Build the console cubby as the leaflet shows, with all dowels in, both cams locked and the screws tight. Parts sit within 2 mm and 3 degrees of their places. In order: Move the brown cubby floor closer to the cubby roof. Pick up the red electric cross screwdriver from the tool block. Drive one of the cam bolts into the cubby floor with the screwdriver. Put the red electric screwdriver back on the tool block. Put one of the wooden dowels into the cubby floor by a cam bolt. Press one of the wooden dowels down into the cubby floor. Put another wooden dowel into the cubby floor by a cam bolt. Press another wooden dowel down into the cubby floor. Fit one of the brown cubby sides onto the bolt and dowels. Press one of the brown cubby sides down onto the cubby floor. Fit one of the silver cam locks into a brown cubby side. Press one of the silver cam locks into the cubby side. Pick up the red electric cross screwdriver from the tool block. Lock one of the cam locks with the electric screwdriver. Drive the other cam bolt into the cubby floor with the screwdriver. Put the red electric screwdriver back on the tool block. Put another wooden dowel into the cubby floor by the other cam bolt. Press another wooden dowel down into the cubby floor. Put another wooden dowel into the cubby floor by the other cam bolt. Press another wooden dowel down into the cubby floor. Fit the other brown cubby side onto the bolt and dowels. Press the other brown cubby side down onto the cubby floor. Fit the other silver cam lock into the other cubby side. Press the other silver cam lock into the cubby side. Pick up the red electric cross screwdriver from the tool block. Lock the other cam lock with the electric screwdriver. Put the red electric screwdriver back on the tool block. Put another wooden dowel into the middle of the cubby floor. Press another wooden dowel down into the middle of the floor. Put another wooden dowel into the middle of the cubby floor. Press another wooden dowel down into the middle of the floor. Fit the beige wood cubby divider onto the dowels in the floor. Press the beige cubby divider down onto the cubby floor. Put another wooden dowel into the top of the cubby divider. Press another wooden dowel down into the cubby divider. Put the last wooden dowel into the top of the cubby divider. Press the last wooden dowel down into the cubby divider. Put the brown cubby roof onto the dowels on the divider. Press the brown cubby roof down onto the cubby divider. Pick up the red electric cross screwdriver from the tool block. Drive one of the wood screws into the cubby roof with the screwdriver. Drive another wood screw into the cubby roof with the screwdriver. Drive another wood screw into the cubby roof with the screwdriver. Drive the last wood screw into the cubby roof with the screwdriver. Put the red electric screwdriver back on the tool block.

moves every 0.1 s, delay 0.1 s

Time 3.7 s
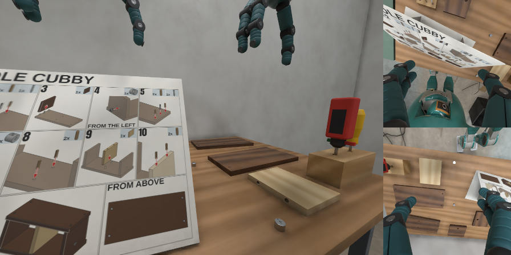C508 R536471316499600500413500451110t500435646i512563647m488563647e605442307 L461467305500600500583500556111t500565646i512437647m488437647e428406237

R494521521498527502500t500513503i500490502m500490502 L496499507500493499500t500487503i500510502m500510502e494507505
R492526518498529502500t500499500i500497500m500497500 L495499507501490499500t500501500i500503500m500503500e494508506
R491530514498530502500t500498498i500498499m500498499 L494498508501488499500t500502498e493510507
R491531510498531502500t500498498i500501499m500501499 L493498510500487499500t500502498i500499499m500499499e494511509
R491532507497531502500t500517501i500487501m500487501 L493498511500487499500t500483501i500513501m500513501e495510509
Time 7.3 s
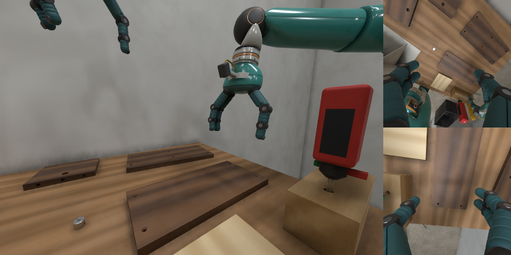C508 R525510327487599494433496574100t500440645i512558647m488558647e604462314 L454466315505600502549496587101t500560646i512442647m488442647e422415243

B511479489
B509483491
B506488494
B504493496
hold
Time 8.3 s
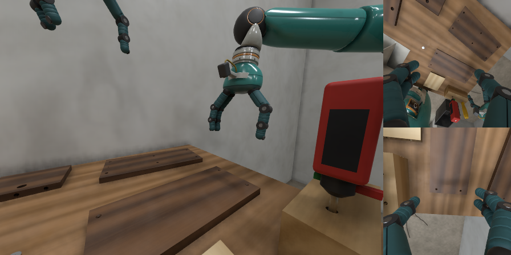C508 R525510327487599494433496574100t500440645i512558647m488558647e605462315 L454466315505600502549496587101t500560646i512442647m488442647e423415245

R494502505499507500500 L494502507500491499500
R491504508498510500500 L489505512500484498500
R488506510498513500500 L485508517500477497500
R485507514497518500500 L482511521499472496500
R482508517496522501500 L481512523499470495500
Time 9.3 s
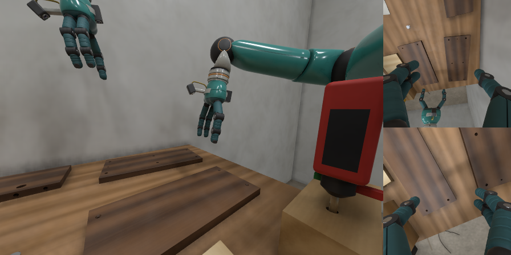C508 R510517341481598490490508599100t500440645i512558647m488558647e591478326 L439477334514599506463499593101t500560646i512442647m488442647e425427255

R481508520495524500500 L489524519497469495500
R481508520494524499500 L491526517497469495500
R481508520494524499500 L493527516497469494500
R482508521494524500500 L495530514496470494500
R483507522494524500500 L497531512495470494500
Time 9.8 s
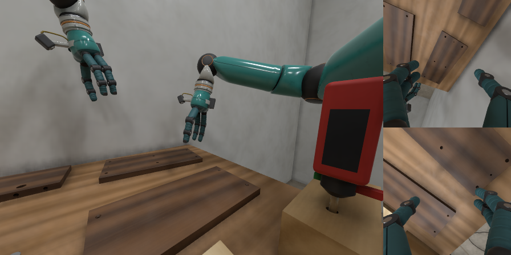C508 R499521353478597488535519592100t500440645i512558647m488558647e580484331 L434491344520598510418511556101t500560646i512442647m488442647e428441263

R484507523494523499500 L501531510495470494500
R485507523494523499500 L503532509495469494500
R486506524493524499500 L503532507494469493500
R490504526493524499500 L505532505494470493500
R496501526493522499500 L507532503494470493500
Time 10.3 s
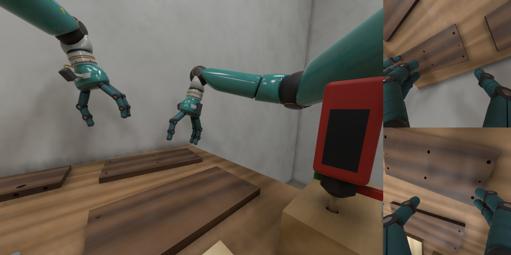C508 R491525366473595486572529563100t500440645i512558647m488558647e568488334 L435509348525596512403525500101t500560646i512442647m488442647e429452267

R502500524494519499500 L508531502494471493500e494504499
R506503518497512499500 L508530501495477494500
R508506511499505500500 L507528500497485496500
R506508505 L504524499498492498500
R502508502 L501518500
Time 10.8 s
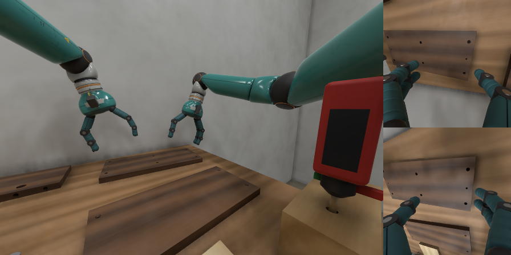C508 R493527376471594485585533542100t500440645i512558647m488558647e564488335 L440525349529595514415533459101t500560646i512442647m488442647e426456267

R500506500 L500509500
L500503500
hold
hold
R501505500 L501506500
R500510500 L501512499
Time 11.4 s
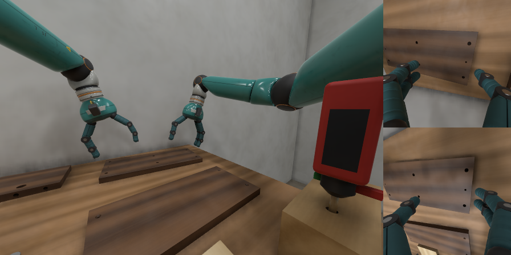C508 R493528376471594485585533542100t500440645i512558647m488558647e564489335 L440529349529595514415532458101t500560646i512442647m488442647e425459267

R500513499 L501517499500501500500
R500514500501500500500 L500519499
R500515500 L501519499
R499514499 L501517500
R498509498 L502512502
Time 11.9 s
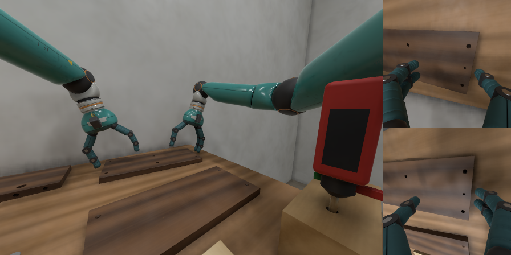C508 R493535376471595486585533542100t500440645i512558647m488558647e565492334 L440538348529595514415533459101t500560646i512442647m488442647e425464267

R496504498 L503507502
R496502498 L504502502
R497501499 L504500502
R497500499 L504500502
R496500498 L504500502t500498500
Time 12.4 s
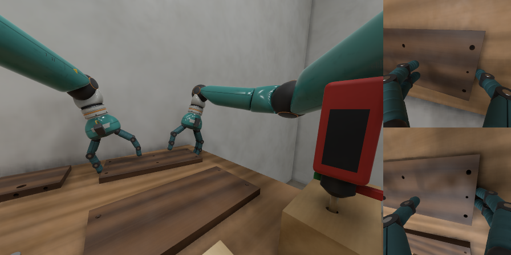C508 R492538375471595486585532542101t500440645i512559647m488559647e564494334 L442541349529595514415532459102t500561645i512442647m488442647e427467268

R496500498i500499500m500499500 L504501502
R496500498 L504501501t500495501
Ri500496500m500496500
L503500501t500493502
Ri500494501m500494501 Lt500492502
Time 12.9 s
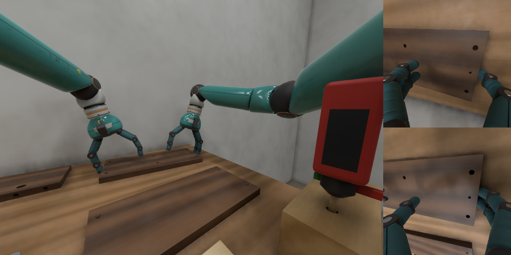C508 R491538374471595486585532542104t500441645i512562646m488562646e563494334 L443541350529595514415532458106t500564644i512442647m488442647e429468269

Ri500494501m500494501 Lt500490502
R498499499i500493501m500493501
R497496499i500492501m500492501 L503497501t500489502
R497492499i500492502m500492502 L503494501t500488502
R497488499i500491502m500491502 L503489501t500488501
R497486498 L504486500t500487501
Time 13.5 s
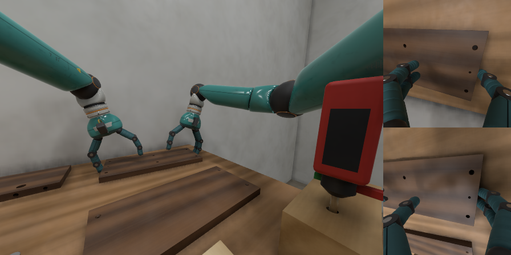C508 R491537374471595486585532542104t500440645i512562646m488562646e563493334 L443540350528595514415532458105t500563645i512442647m488442647e429467269

R497487498i500490502m500490502 L504487501t500487501
R497489498e500492502 L503490501t500487501
Ri500489501m500489501 L504493501t500487501
Ri500489501m500489501 Lt500486501
R496498498i500489501m500489501
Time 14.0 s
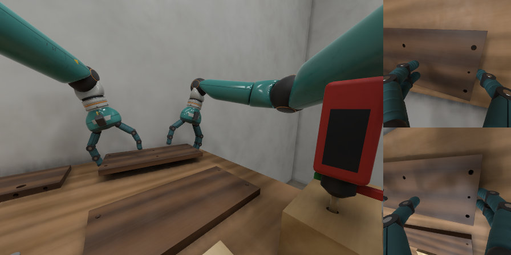C508 R491532374472595486585532542103t500440645i512561646m488561646e564490335 L442535350528595514415532458103t500561645i512442647m488442647e428464268

Ri500489501m500489501
R496497498 Lt500486502
R496494498i500489501m500489501 L505494501
R495489498 L505489501t500485502
R495483498i500489502m500489502 L505483501501500499500
R495479498499499501500 L506480500501499499500
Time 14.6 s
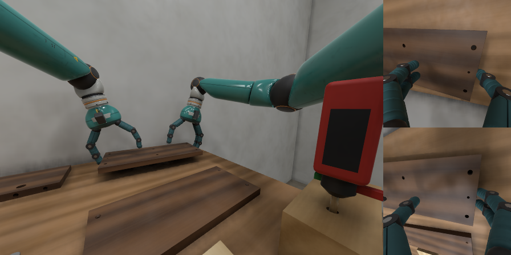C508 R491531375472595486585531542102t500440645i512559646m488559646e563489335 L442533350528595514415532458102t500561645i512442647m488442647e427462268

R495481499500498501500i500488502m500488502 L506482500
R495486499500498501500 L505487500500499499500t500484501
L506493500
hold
Ri500488501m500487501 Lt500484501
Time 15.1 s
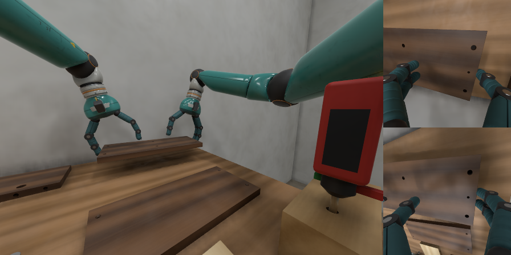C508 R491524375472595486585531543101t500440645i512559647m488559647e562486336 L442527349528595514416531457102t500561645i512442647m488442647e426457267

hold
Ri500487501 Lt500483501
hold
B499499500
B499497500
L506497502 B499496500
B498495500
B498494500
